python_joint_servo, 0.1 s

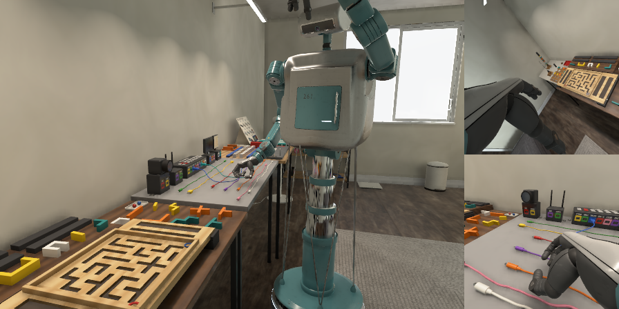R joints -52 9 4 106 -68 -23 150, 174 -355 40, 60 21 -77, 33 -94 0, 13, tips 17 27 107, 17 67 108, 6 43 74. L joints 107 2 -36 55 37 -113 30, 559 99 687, 0 0 -100, -100 0 0, 96, tips 15 12 123, 21 -106 124, 4 -106 125. Torso joints 469. Base. Camera 1432 473 436, -80 -57 -18, -58 82 0
right.servo_j([-0.911, 0.160, 0.068, 1.858, -1.183, -0.404, 2.626])
right.gripper.move(0.013)
right.move_thumb(0.017, 0.027, 0.107)
right.move_index(0.017, 0.067, 0.108)
right.move_middle(0.006, 0.043, 0.074)
left.servo_j([1.859, 0.031, -0.624, 0.967, 0.643, -1.978, 0.530])
left.gripper.move(0.096)
left.move_thumb(0.015, 0.012, 0.123)
left.move_index(0.021, -0.106, 0.124)
left.move_middle(0.004, -0.106, 0.125)
torso.move(0.469)
base.move(0.000, 0.000, 0.000)

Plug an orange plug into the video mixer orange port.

right.servo_j([-0.894, 0.162, 0.060, 1.851, -1.168, -0.414, 2.609])
right.move_index(0.018, 0.067, 0.107)
left.servo_j([1.859, 0.030, -0.624, 0.965, 0.643, -1.977, 0.529])
